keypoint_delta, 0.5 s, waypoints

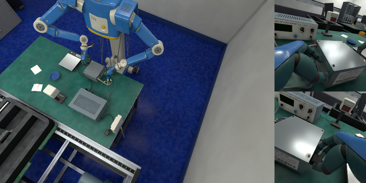R -409 1231 808, 30 94 -18, -50 -1 -87, 23, tips 12 26 124, 26 64 125, 4 66 125. L -256 1234 730, -72 59 36, 45 0 89, 19, tips 13 -24 124, 14 -73 125, 7 -43 74. Base. Camera 1297, 4 92 39, 100 -5 0

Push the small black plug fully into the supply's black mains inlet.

R498500500494500488508501513t508542481i494476490m501485494 L508500495501501505497501497t508503501i503504501m500500500 B500500500
